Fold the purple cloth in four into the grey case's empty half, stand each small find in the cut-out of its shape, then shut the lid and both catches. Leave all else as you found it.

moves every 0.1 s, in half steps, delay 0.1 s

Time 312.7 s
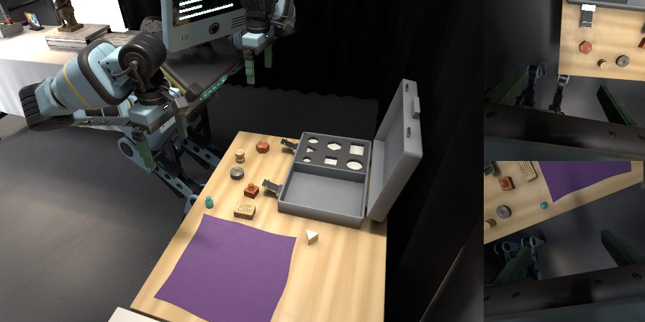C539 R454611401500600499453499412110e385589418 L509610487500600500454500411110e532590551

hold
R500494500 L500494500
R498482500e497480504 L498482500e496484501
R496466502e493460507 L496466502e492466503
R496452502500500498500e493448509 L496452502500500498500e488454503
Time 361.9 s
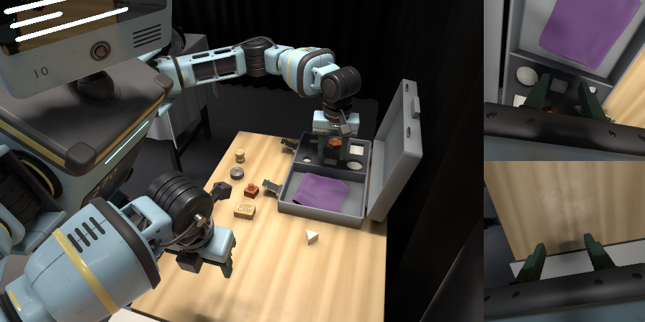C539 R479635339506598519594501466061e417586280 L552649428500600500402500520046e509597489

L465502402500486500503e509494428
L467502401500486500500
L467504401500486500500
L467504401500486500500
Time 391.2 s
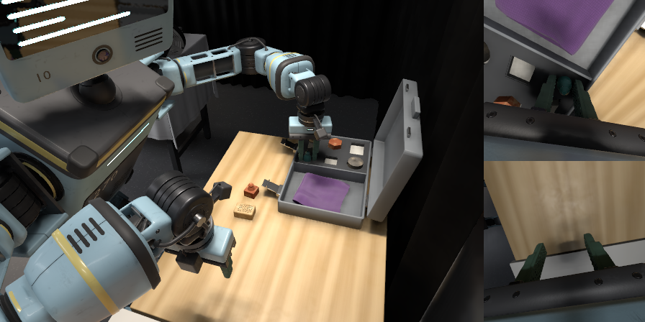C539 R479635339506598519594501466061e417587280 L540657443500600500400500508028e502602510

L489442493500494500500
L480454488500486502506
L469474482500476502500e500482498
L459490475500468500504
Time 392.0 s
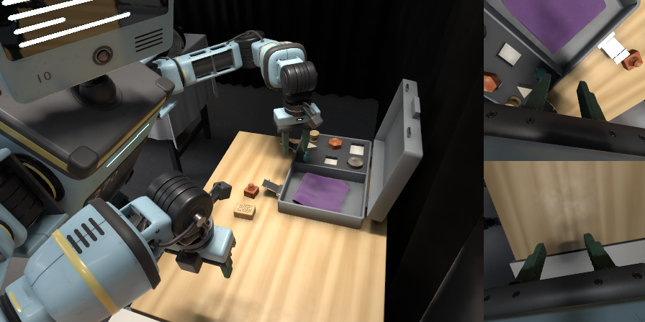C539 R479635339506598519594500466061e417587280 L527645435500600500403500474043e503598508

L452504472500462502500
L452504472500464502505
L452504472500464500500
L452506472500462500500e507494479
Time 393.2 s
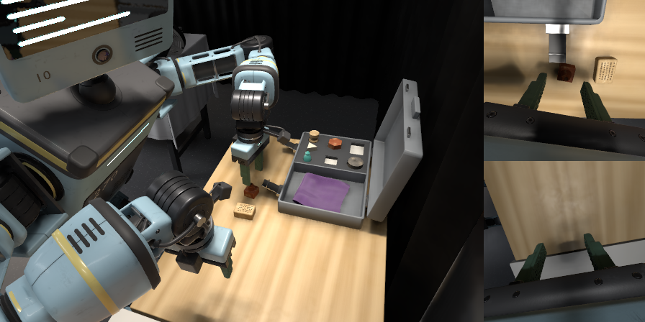C539 R479635339506598519594501466061e417587280 L498652418500600500451501413055e508598494

hold
hold
L500518500
L502534502500502500500
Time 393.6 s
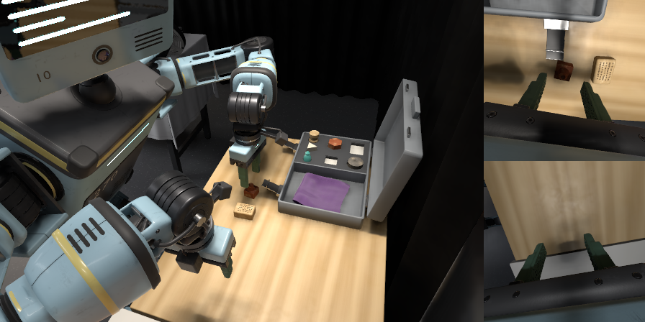C539 R479635339506598519594500466061e417587280 L498653418500600500452500412055e508598494

L502542502
L502538502
L500536502e500512502
L500532500
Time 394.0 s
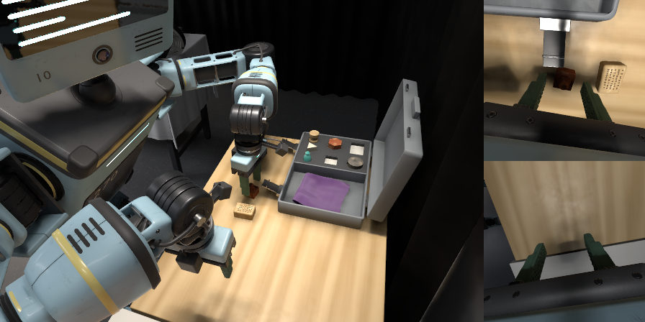C539 R479635339506598519594501466061e417587280 L498662419500600500451500413055e508602495

L500518500
hold
L502500500
L502500500500502500471
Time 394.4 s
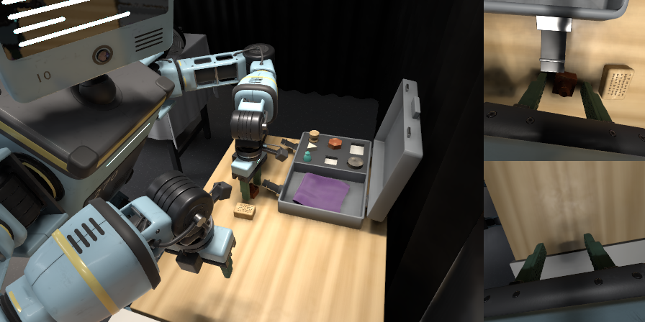C539 R479635339506598519594500466061e417587280 L498664419500600500451500413055e508603495

hold
hold
hold
L500494498
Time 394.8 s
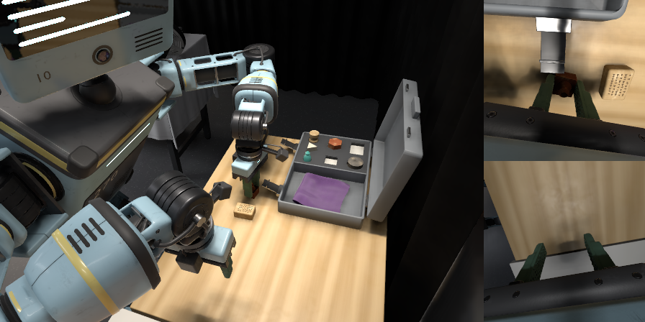C539 R479635339506598519594501466061e417587280 L498664419500600500450500413031e508604495

L498470498
L500440500500498500494
L502416504
L511406505500496500500
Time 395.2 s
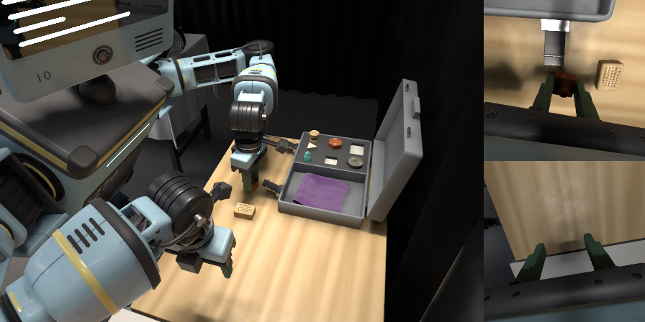C539 R479635339506598519594501466061e417587280 L499653419500600500451500413031e508598495

L542434517500494500500e491464521
L578470530500492500500
L598494538500492502500
L600502538500492500500
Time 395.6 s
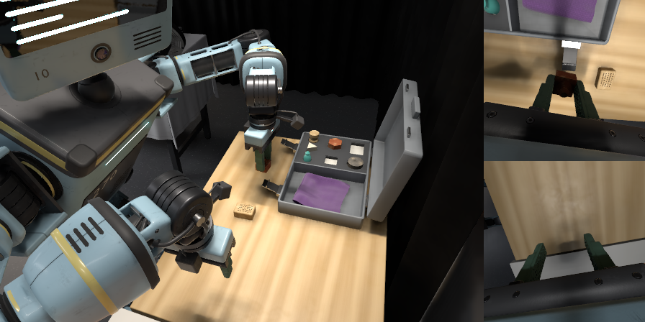C539 R479635339506598519594501466061e417586280 L513644424499600500456500410031e506594500

L600502538500492498500
L600502540500492498500
L600502538500494500500
L600502538500494498500e503498494
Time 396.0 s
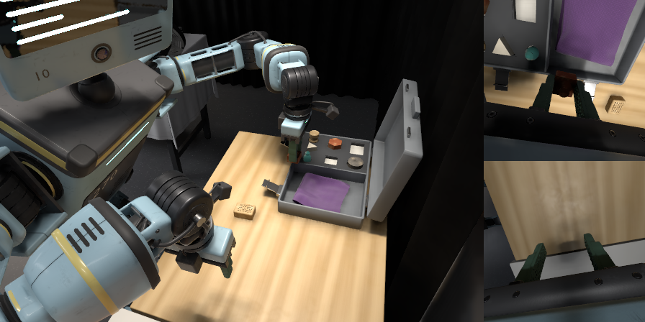C539 R479635339506598519594500466061e417586280 L534645432499600500461500408031e505597503

L599500536500492498500e504496487
L595498534500492498500e504498485
L574500527
L551504518500496498500
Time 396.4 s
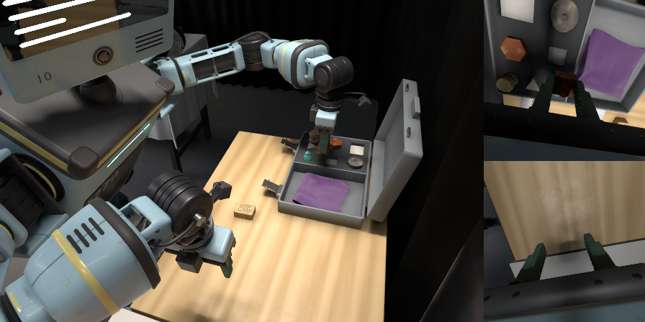C539 R479635339506598519594501466061e417587280 L554645440499600500465500406031e506596500

L525498507500498498500
hold
L500500500
hold
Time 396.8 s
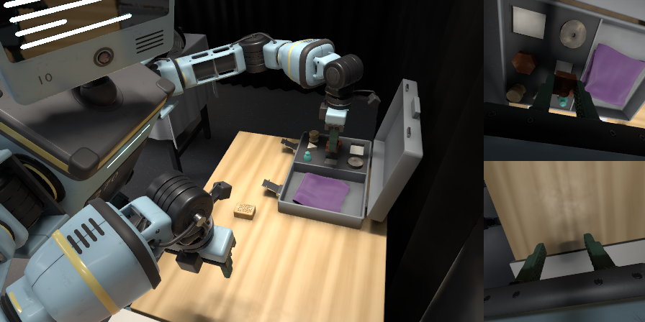C539 R479635339506598519594500466061e417587280 L557645441500600500466500406031e506596498

L500504500
L502522500500498500500
L502538500500496500500
L502540500500496500500
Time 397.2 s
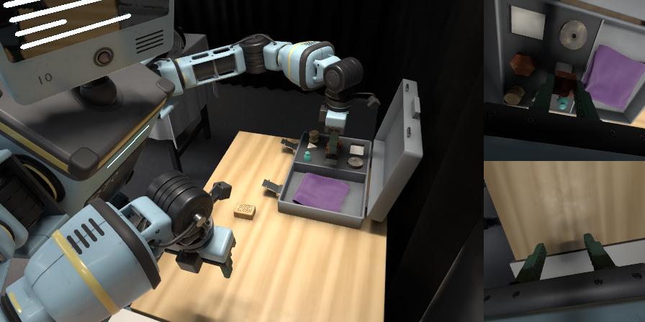C539 R479635339506598519594500466061e417587280 L557649441500600500468500405031e507599499

L502530500
L500524500
L500520500
L500518500
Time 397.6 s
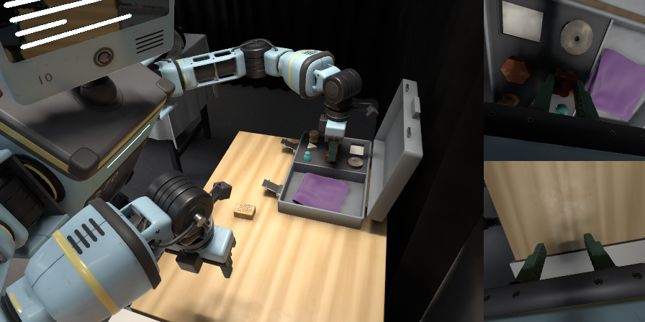C539 R479635339506598519594501466061e417587280 L557655441500600500468500405031e507601499

L500518500
hold
hold
hold
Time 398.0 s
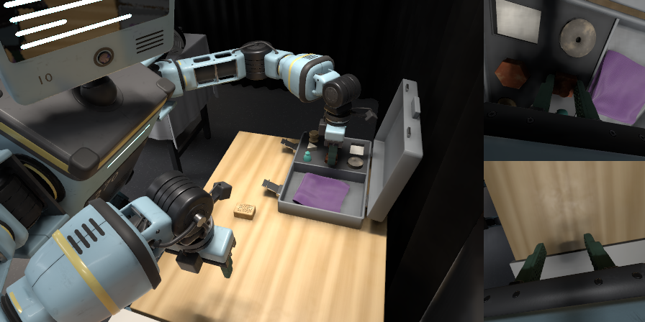C539 R479635339506598519594501466061e417587280 L557657441500600500468500405031e507602499

L500500500
L500500500500500500514
L500500500500500500507
hold
hold
